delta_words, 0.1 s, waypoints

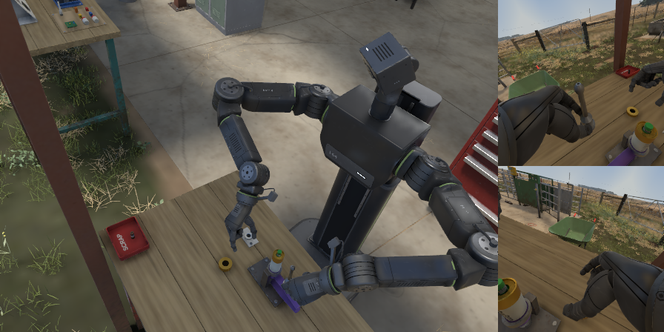R 76 966 589, 30 88 -36, -78 1 -63, 39, tips 13 4 104, 13 74 106, 5 37 62, -9 34 54, -18 33 50. L 188 901 437, -20 88 42, 90 0 43, 7, tips 13 -25 104, 13 -52 105, 6 -38 53, -8 -36 47, -18 -35 43. Base. Camera 1930, 7 73 68, 100 -9 0

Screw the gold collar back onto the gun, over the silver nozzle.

R left 37 down 54 away 15 cw 1 open 1t500499501i500500500m500500500r500500500l500500500 L left 1 away 33 cw 1 close 7t501488496i502512496m500501502r500500500l501501501 B500500500
